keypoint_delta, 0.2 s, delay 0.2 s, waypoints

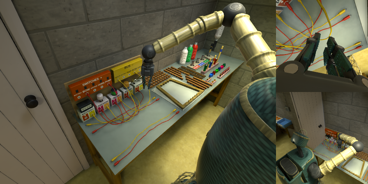R 65 570 784, -1 100 -8, 99 0 -14, 20. Camera 762, 0 63 78, 100 -1 0

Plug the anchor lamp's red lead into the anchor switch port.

R562515522497500512490500490
